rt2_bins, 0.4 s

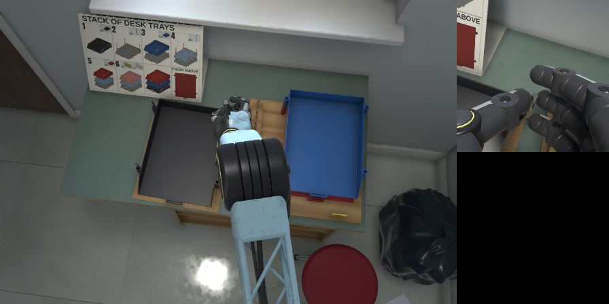R 895 275 184, 76 15 -63, 28 -95 12, 4, tips 0 -14 175, 30 6 176, 0 13 179, -30 6 176. Camera 283 157 1522, 33 7 -94, 21 -98 0

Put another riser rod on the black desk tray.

0 138 136 127 129 129 133 255 128 128 128 128 128 128 128 128 128 128 128 128
